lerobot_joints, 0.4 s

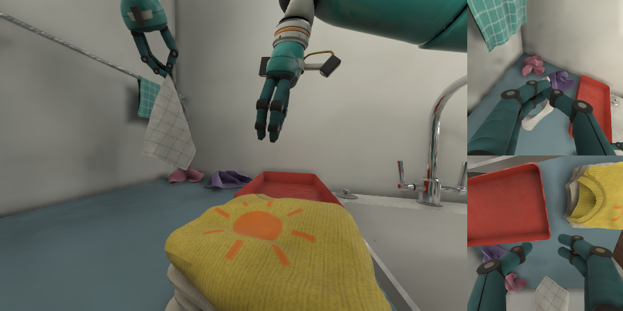R joints 104 55 -49 103 93 -101 -78, 497 -95 188, 18 14 -97, -86 50 -9, 40, tips 0 -29 146, 12 28 147, -12 28 147. L joints 156 -17 112 93 -77 -77 47, 638 156 370, 75 -12 -65, -5 -99 13, 0, tips 0 4 145, 12 -1 145, -12 -4 148. Torso joints 433. Base. Head -3 3. Camera 194 -5 157, 100 -5 -5, -5 -100 0
{"right_j1.pos": 103.8, "right_j2.pos": 55.3, "right_j3.pos": -49.4, "right_j4.pos": 103.4, "right_j5.pos": 93.1, "right_j6.pos": -101.0, "right_j7.pos": -78.5, "right_grip.pos": 32, "right_thumb_x.pos": 0.0, "right_thumb_y.pos": -29.2, "right_thumb_z.pos": 145.8, "right_index_x.pos": 11.5, "right_index_y.pos": 28.2, "right_index_z.pos": 146.8, "right_middle_x.pos": -11.5, "right_middle_y.pos": 28.0, "right_middle_z.pos": 146.6, "left_j1.pos": 155.9, "left_j2.pos": -16.9, "left_j3.pos": 111.9, "left_j4.pos": 92.6, "left_j5.pos": -77.1, "left_j6.pos": -76.5, "left_j7.pos": 47.4, "left_grip.pos": 0, "left_thumb_x.pos": 0.0, "left_thumb_y.pos": 4.2, "left_thumb_z.pos": 145.1, "left_index_x.pos": 11.5, "left_index_y.pos": -0.7, "left_index_z.pos": 145.0, "left_middle_x.pos": -11.5, "left_middle_y.pos": -4.4, "left_middle_z.pos": 147.8, "t1.pos": 433.0, "forward.pos": 0.0, "left.pos": 0.0, "turn_left.pos": 0.0, "pan.pos": -2.9, "tilt.pos": 2.8}

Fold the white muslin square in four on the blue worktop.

{"right_j1.pos": 104.3, "right_j2.pos": 54.6, "right_j3.pos": -48.8, "right_j4.pos": 105.2, "right_j5.pos": 89.1, "right_j6.pos": -97.6, "right_j7.pos": -70.9, "right_grip.pos": 32, "right_thumb_x.pos": 0.0, "right_thumb_y.pos": -29.3, "right_thumb_z.pos": 145.7, "right_index_x.pos": 11.5, "right_index_y.pos": 28.3, "right_index_z.pos": 146.8, "right_middle_x.pos": -11.5, "right_middle_y.pos": 28.4, "right_middle_z.pos": 146.5, "left_j1.pos": 157.0, "left_j2.pos": -15.0, "left_j3.pos": 112.9, "left_j4.pos": 89.1, "left_j5.pos": -81.3, "left_j6.pos": -77.2, "left_j7.pos": 59.6, "left_grip.pos": 0, "left_thumb_x.pos": 0.0, "left_thumb_y.pos": -24.0, "left_thumb_z.pos": 126.3, "left_index_x.pos": 11.5, "left_index_y.pos": 20.2, "left_index_z.pos": 132.4, "left_middle_x.pos": -11.5, "left_middle_y.pos": 21.6, "left_middle_z.pos": 132.2, "t1.pos": 432.1, "forward.pos": 0.0, "left.pos": 0.0, "turn_left.pos": 0.0, "pan.pos": -2.8, "tilt.pos": 2.9}
